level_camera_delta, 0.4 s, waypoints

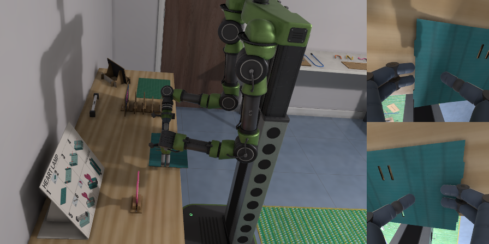R 3 1067 1568, 1 98 -19, -4 19 98, 40, tips 0 -29 130, 12 28 131, -12 28 131. L 12 1069 1344, 0 98 19, -4 -19 98, 40, tips 0 29 130, 12 -28 131, -12 -28 131. Base. Camera 1098, 5 53 85, 100 -10 0

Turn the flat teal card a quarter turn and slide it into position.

R500504500500500499499t500500500i500500500m500500500 L499503498500500500499t500499500i500500499m500501500 B500500500
